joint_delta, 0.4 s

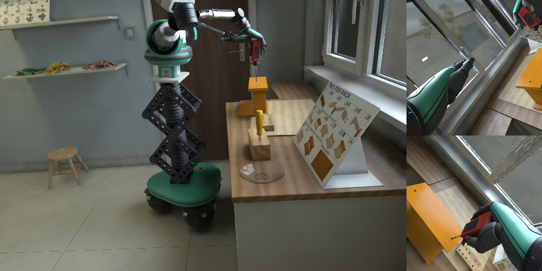R joints 125 52 -112 113 85 -57 44, 499 -119 1098, -2 1 -100, 93 37 -2, 35, tips 16 23 124, 21 73 126, 3 73 125, -13 73 121, -27 69 110. L joints 36 112 -52 118 30 24 57, 462 342 1078, 54 -33 -78, -61 48 -63, 29, tips 55 -104 74, 27 -144 97, 4 -153 102, -18 -145 97, -40 -123 85. Torso joints 294. Base. Camera 519 -1814 1291, -19 92 -36, 98 17 -9

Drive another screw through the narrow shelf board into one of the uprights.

R495500500499495502501485t503547477i499470489m501483494r500492498l500500500 L498499502499499499501500t500500500i500500500m500500500r500500501l500501501 B500500500
